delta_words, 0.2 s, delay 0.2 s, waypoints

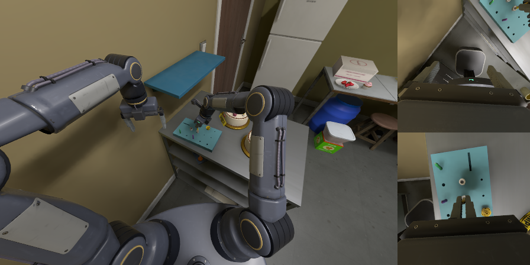R -6 601 557, -32 93 19, 51 0 86, 7. L -197 385 351, 0 100 0, 99 0 13, 110. Base. Camera 694, 0 77 64, 100 0 0

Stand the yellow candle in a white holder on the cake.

R down 8 tipaway 0 close 7 L right 0 B500500500
